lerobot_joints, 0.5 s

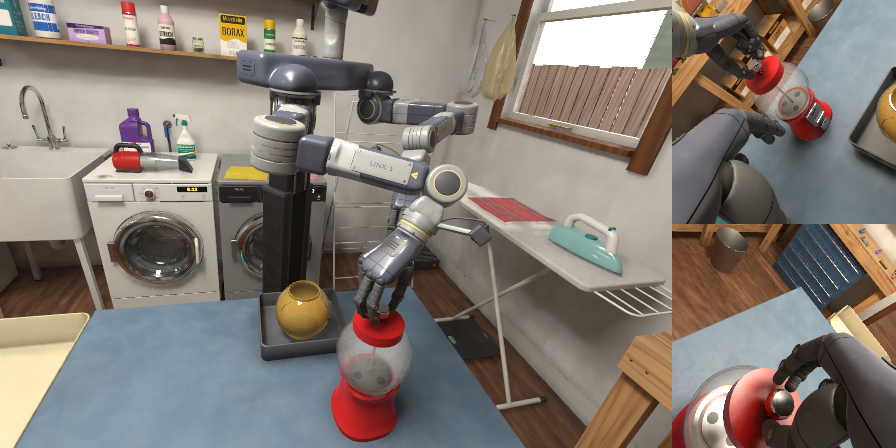R joints 49 89 -95 70 61 -107 126, 533 -443 1087, 0 0 -100, -32 -95 0, 35, tips 14 22 124, 24 71 125, 7 72 125, -10 39 64, -21 39 58. L joints -4 93 -97 83 79 -49 25, 430 -200 1110, -1 0 -100, -38 93 0, 96, tips 15 13 123, 24 -106 124, 6 -106 125, -10 -40 66, -21 -39 60. Torso joints 715. Base. Camera 715 -890 1468, -50 75 -43, 81 58 9
{"right_j1.pos": 49.5, "right_j2.pos": 88.6, "right_j3.pos": -95.2, "right_j4.pos": 69.6, "right_j5.pos": 60.9, "right_j6.pos": -106.9, "right_j7.pos": 125.9, "right_grip.pos": 36, "right_thumb_x.pos": 14.3, "right_thumb_y.pos": 21.6, "right_thumb_z.pos": 123.7, "right_index_x.pos": 23.9, "right_index_y.pos": 71.1, "right_index_z.pos": 124.9, "right_middle_x.pos": 6.6, "right_middle_y.pos": 71.9, "right_middle_z.pos": 124.9, "right_ring_x.pos": -10.1, "right_ring_y.pos": 39.5, "right_ring_z.pos": 63.6, "right_little_x.pos": -21.3, "right_little_y.pos": 39.1, "right_little_z.pos": 58.1, "left_j1.pos": -3.6, "left_j2.pos": 93.4, "left_j3.pos": -96.6, "left_j4.pos": 83.2, "left_j5.pos": 78.7, "left_j6.pos": -49.1, "left_j7.pos": 24.8, "left_grip.pos": 100, "left_thumb_x.pos": 15.3, "left_thumb_y.pos": 12.5, "left_thumb_z.pos": 122.6, "left_index_x.pos": 23.7, "left_index_y.pos": -105.6, "left_index_z.pos": 123.9, "left_middle_x.pos": 6.0, "left_middle_y.pos": -106.4, "left_middle_z.pos": 125.2, "left_ring_x.pos": -9.8, "left_ring_y.pos": -40.4, "left_ring_z.pos": 65.8, "left_little_x.pos": -21.0, "left_little_y.pos": -39.1, "left_little_z.pos": 59.7, "t1.pos": 715.5, "forward.pos": 0.0, "left.pos": 0.0, "turn_left.pos": 0.0}

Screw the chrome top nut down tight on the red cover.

{"right_j1.pos": 49.7, "right_j2.pos": 88.6, "right_j3.pos": -95.1, "right_j4.pos": 70.0, "right_j5.pos": 60.9, "right_j6.pos": -107.1, "right_j7.pos": 126.2, "right_grip.pos": 36, "right_thumb_x.pos": 14.5, "right_thumb_y.pos": 21.7, "right_thumb_z.pos": 123.7, "right_index_x.pos": 23.8, "right_index_y.pos": 71.2, "right_index_z.pos": 124.9, "right_middle_x.pos": 6.4, "right_middle_y.pos": 72.3, "right_middle_z.pos": 125.0, "right_ring_x.pos": -10.1, "right_ring_y.pos": 40.5, "right_ring_z.pos": 66.4, "right_little_x.pos": -21.3, "right_little_y.pos": 39.1, "right_little_z.pos": 59.7, "left_j1.pos": -3.6, "left_j2.pos": 93.4, "left_j3.pos": -96.6, "left_j4.pos": 83.2, "left_j5.pos": 78.7, "left_j6.pos": -49.1, "left_j7.pos": 24.8, "left_grip.pos": 100, "left_thumb_x.pos": 15.3, "left_thumb_y.pos": 12.8, "left_thumb_z.pos": 122.8, "left_index_x.pos": 23.7, "left_index_y.pos": -105.6, "left_index_z.pos": 123.9, "left_middle_x.pos": 5.9, "left_middle_y.pos": -107.0, "left_middle_z.pos": 125.1, "left_ring_x.pos": -9.9, "left_ring_y.pos": -40.3, "left_ring_z.pos": 65.7, "left_little_x.pos": -21.6, "left_little_y.pos": -39.2, "left_little_z.pos": 59.1, "t1.pos": 715.6, "forward.pos": 0.0, "left.pos": 0.0, "turn_left.pos": 0.0}
